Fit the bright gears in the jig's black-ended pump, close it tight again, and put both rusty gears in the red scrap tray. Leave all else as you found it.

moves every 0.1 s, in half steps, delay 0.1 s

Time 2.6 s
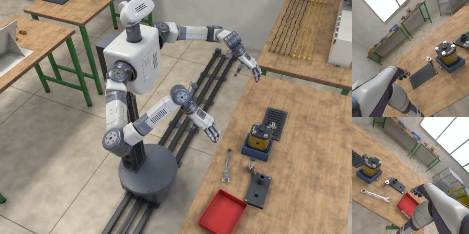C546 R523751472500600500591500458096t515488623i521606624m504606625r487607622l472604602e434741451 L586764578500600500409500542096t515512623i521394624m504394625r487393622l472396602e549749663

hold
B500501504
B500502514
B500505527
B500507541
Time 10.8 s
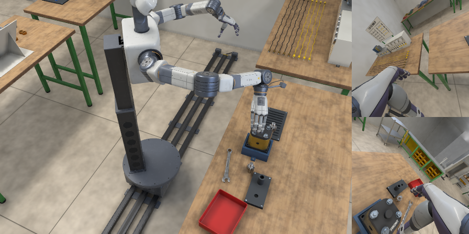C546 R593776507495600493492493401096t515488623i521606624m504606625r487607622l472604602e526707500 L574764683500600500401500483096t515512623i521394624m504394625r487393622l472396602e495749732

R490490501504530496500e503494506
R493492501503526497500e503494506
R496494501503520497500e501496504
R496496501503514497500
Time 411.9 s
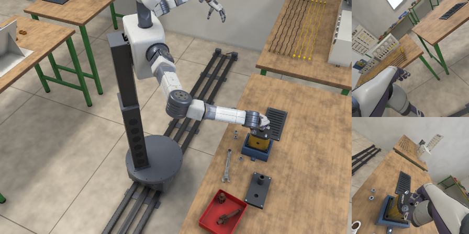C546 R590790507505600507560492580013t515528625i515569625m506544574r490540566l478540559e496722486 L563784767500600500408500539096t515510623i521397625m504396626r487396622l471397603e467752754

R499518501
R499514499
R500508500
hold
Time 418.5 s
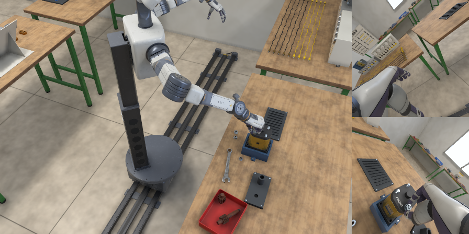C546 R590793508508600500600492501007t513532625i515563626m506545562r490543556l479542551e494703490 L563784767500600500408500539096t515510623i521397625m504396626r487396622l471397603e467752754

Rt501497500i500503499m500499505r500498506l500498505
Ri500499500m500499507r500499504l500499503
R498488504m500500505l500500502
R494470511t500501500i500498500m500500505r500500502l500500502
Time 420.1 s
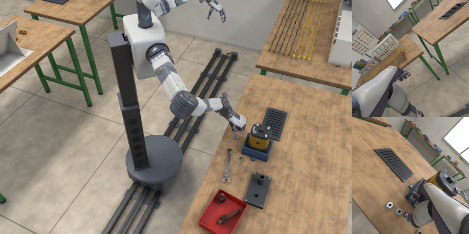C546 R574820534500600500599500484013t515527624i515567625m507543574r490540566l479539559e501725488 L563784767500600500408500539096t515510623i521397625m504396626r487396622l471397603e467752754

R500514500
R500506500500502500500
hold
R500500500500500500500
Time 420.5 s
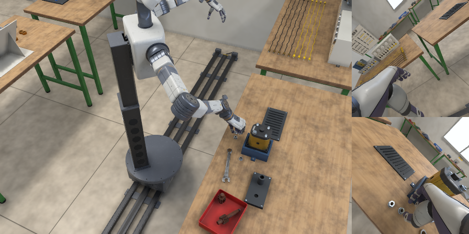C546 R574824534500600500598500482013t515527624i515567625m507543574r490540566l479539559e503728488 L563784767500600500408500539096t515510623i521397625m504396626r487396622l471397603e467752754

hold
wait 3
R499514499
R499528499
R497540500
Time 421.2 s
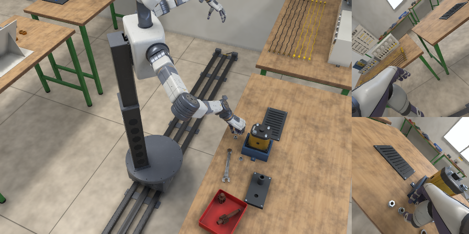C546 R574826534500600500598500482013t515527624i515567625m507543574r490540566l479539559e503728488 L563784767500600500408500539096t515510623i521397625m504396626r487396622l471397603e467752754

R499540499
R497538500
R499528499
R499516501
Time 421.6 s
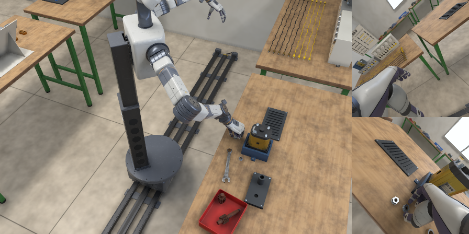C546 R574832534500600500598500482013t515527624i515567625m507543574r490540566l479539559e505733489 L563784767500600500408500539096t515510623i521397625m504396626r487396622l471397603e467752754

hold
hold
Rt500504499i500497499
Rt501509498i501492498m500500498r500500498l500500498
Rt502514496i502487496m500500497r500500497
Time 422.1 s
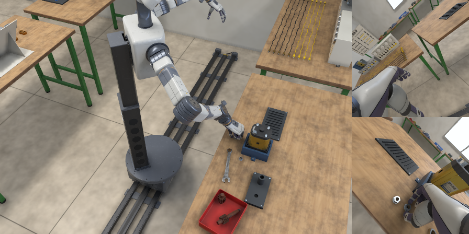C546 R574834534500600500598500482010t515529624i515565625m507543573r490540566l479539559e505735489 L563784767500600500408500539096t515510623i521397625m504396626r487396622l471397603e467752754

Rt501511497i501490497m500500497l501500497
Ri501491498m500500497r500500497
Rm500500497r500500497l501500497
Rt501510497i502490497m500500497
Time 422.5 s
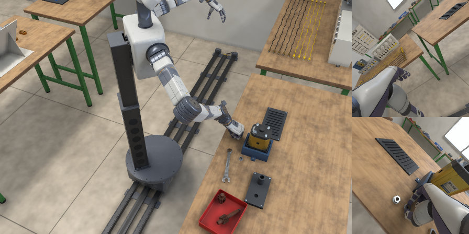C546 R574834534500600500598500482004t516534623i516561624m507544569r491540562l480539556e505735489 L563784767500600500408500539096t515510623i521397625m504396626r487396622l471397603e467752754

Rm500500497r500500497l500500498
Rm500500497l500500498
Rm500500497r499501497
Rt500505499i500495499m500500499r500500499
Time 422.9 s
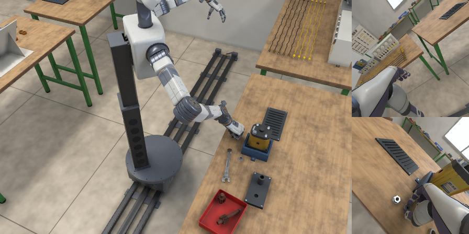C546 R574834534500600500598500482004t516533623i516561624m507544565r491540559l479539553e505735489 L563784767500600500408500539096t515510623i521397625m504396626r487396622l471397603e467752754

Rt500501500i499500500m500500502r500500502l500500501
Rt500498500i500502500m500500502r500500502
Rt500497500i500503500
hold
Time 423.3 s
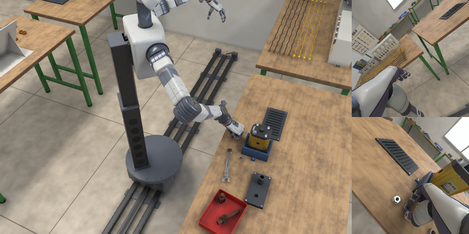C546 R574834534500600500598500482006t515532623i516562624m507543566r491540560l479539554e505735489 L563784767500600500408500539096t515510623i521397625m504396626r487396622l471397603e467752754

Rt500498500i500501500m500500501
Rt500497500i500502500m500499503r500500502l500500502
Rt500496501i500503501m500500505r500499503
R500490500t500501500i499501500m499500506r500500506l500500505
R500470500t500507499i500495499m499501503r499501503l500500503
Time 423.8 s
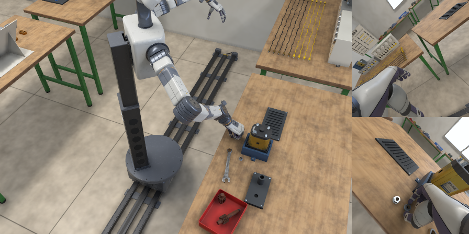C546 R574834534500600500598500482011t515528623i516565624m507543569r491540561l479539555e505735489 L563784767500600500408500539096t515510623i521397625m504396626r487396622l471397603e467752754

R501456499t501513497i501489497m500501498r499501499l500501499
R500454500t501512497i501489497m500500497r500500497l501501497
R500464500t500493502i499505502m500500502r500500502l500500502
R500476500500498500500t499489503m500500502r500500502l501499503
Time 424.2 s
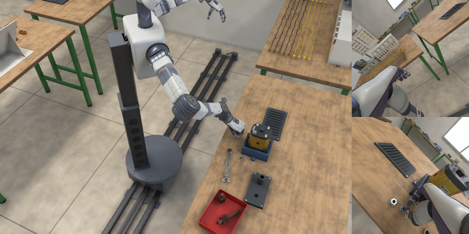C546 R574827534500600500598500482000t516539621i516557622m506544570r490540563l478540556e504730488 L563784767500600500408500539096t515510623i521397625m504396626r487396622l471397603e467752754

R501488499m500500502r500500502
Rm500500502r500500501l500500501
hold
hold
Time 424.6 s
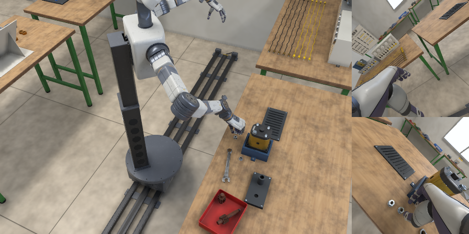C546 R574824533500600500599500483011t515528624i515565626m506543573r490540565l479539559e503727488 L563784767500600500408500539096t515510623i521397625m504396626r487396622l471397603e467752754

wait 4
R499512501
R499526501500498500500
R499538501500496500500
R500542500
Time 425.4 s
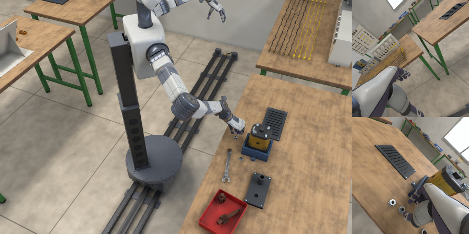C546 R573826534500600500599500484012t515528624i515566626m506543574r490540566l478539560e503729488 L563784767500600500408500539096t515510623i521397625m504396626r487396622l471397603e467752754

R499538501500498500500
R499528499
R500514500
hold
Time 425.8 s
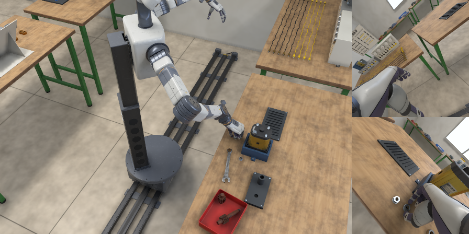C546 R573833534500600500599500485012t515528624i515566626m506543574r490540566l478539560e505734489 L563784767500600500408500539096t515510623i521397625m504396626r487396622l471397603e467752754

hold
Rt500506500i500495500
hold
Rt500505500i501494500
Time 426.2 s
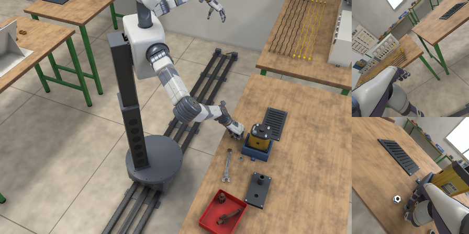C546 R573834534500600500599500485010t515529624i515565626m506543574r490540566l478539560e505734489 L563784767500600500408500539096t515510623i521397625m504396626r487396622l471397603e467752754

Rt500502499i500496499
Rt501507498i502491497m500500498r500500499l501500499
Rt501513496i502487495m500500497r500500497l501500497
Rt501515495i502487495m500500497
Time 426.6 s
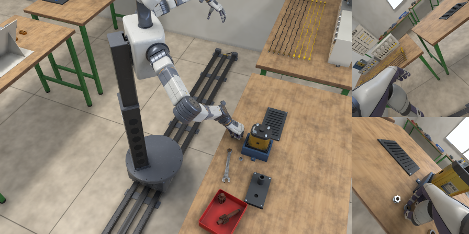C546 R573834534500600500599500485005t515532624i516560625m506544573r490540565l479539559e505734489 L563784767500600500408500539096t515510623i521397625m504396626r487396622l471397603e467752754

Ri502488496m500500497r500500497l501500497
Rt502515495m500500497r500500497
Rt502514496m500500497l501500498
Rt502513496i502487495m500500497r500500497l500500498
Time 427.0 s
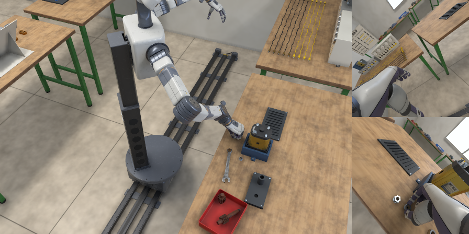C546 R573834534500600500599500485003t515534624i516560625m507544569r490540561l479539556e505734489 L563784767500600500408500539096t515510623i521397625m504396626r487396622l471397603e467752754

hold
R500488500m500500497r500501497l500500498
R500464500
R500432500500494500500i501487496m500500497r500501498l500501498
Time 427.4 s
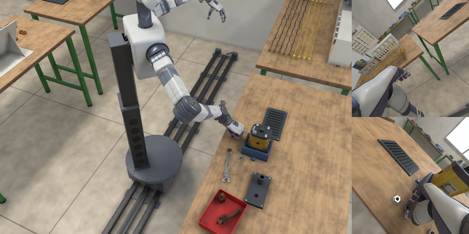C546 R573834534500600500599500485003t515534624i516560625m507544566r490540559l479539553e505734489 L563784767500600500408500539096t515510623i521397625m504396626r487396622l471397603e467752754

R499404501500486500500
R500388500500480500500
R500380500500478500500m500501499r499501499l500501499
R503382500500476500500
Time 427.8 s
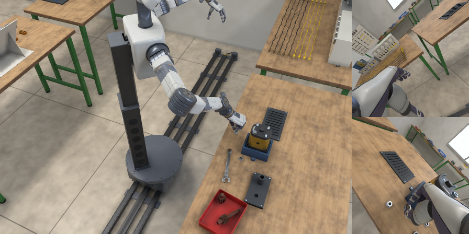C546 R574814534500600500600500495004t515534624i516560625m507544564r490541557l478540552e500721488 L563784767500600500408500539096t515510623i521397625m504396626r487396622l471397603e467752754

R506382497501476501500e457414510
R522390488500474503500r500502499l500501500
R543406476501472501500
R568428465500470500500
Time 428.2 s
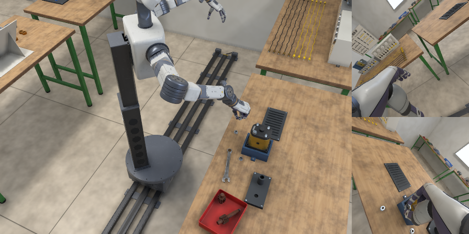C546 R576791532500600499599500512004t515534624i516560625m507545563r490543556l478542551e492704489 L563784767500600500408500539096t515510623i521397625m504396626r487396622l471397603e467752754

R591458454500472500500
R603482446500474500500
R606496444503476500500
R596500447501478499500
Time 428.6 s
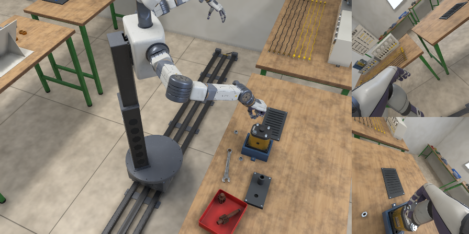C546 R591783525500600499596501528004t515534624i516560625m507545563r490543555l478542551e497704490 L563784767500600500408500539096t515510623i521397625m504396626r487396622l471397603e467752754

R572502461500482500500
R549502474499488499500
R529502484499494499500
R514500492
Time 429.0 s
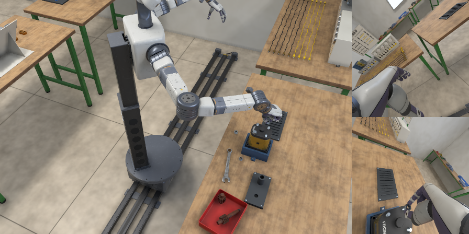C546 R607783516500600501592500540004t515534624i515560625m507545563r490543556l478542551e505728489 L563784767500600500408500539096t515510623i521397625m504396626r487396622l471397603e467752754

hold
hold
hold
hold
hold
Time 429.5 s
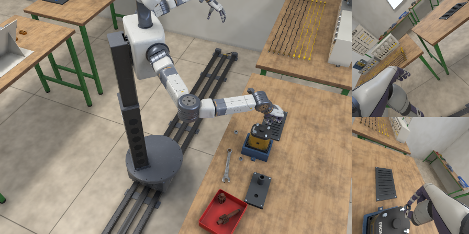C546 R609783515500600500592500540004t515534624i516560625m507545563r490543556l478542551e507732490 L563784767500600500408500539096t515510623i521397625m504396626r487396622l471397603e467752754

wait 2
R503514500500498500500
R503526500
R503534500
R501530499
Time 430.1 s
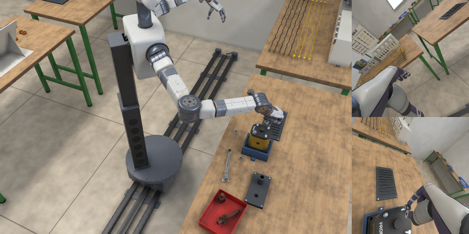C546 R609787515500600500591500541004t515534624i516560625m507545563r490543556l478542551e507734490 L563784767500600500408500539096t515510623i521397625m504396626r487396622l471397603e467752754

R501526501
R500518500
R500510500
hold
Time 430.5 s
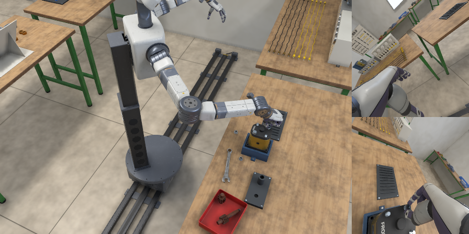C546 R609791515500600500591500541004t515534624i515560625m507545563r490543556l478542551e508735490 L563784767500600500408500539096t515510623i521397625m504396626r487396622l471397603e467752754

hold
R500500500
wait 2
R500502500500504500500
R500502500500520500500
R500502500499546501500
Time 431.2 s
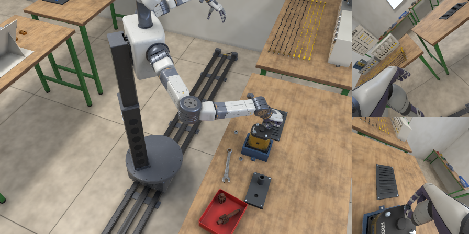C546 R609792515500600500592500539004t515534624i516560625m507545563r490543556l478542551e508735490 L563784767500600500408500539096t515510623i521397625m504396626r487396622l471397603e467752754

R500502500499566501500
R500502500500578500500
R500502500500584500500
R500502500500592500500
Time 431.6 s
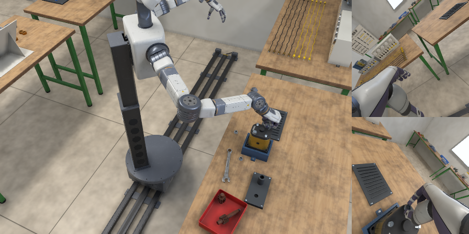C546 R609792515500600500600500495004t515534624i515560625m507545563r490543556l478542551e507733490 L563784767500600500408500539096t515510623i521397625m504396626r487396622l471397603e467752754

R500502500500602500500
R500502500500610500500
R500502500500612500500e570590561
R500502500499612501500
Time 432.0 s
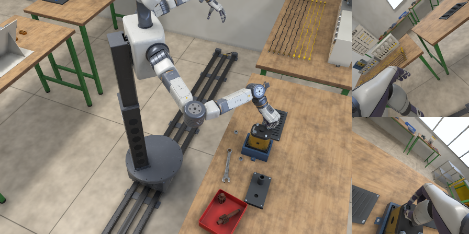C546 R609792515500600500574500433004t515534624i516560625m507545563r490543556l478542551e513746494 L563784767500600500408500539096t515510623i521397625m504396626r487396622l471397603e467752754

R500502500499612501500
R499502501500592503500
R499502501500570503500e553518555
R500502503500554503500e541482530
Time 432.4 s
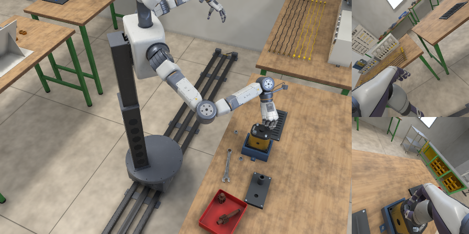C546 R609792515501600500515500401004t515533624i516560625m507545563r490543556l478542551e527759509 L563784767500600500408500539096t515510623i521397625m504396626r487396622l471397603e467752754

R500502503499546501500e536446510
R499500501500540500500t502510497i501491497e530432500
R497500500501520501500t501502499i501497499
R497502500501490501500t500498500i500501500
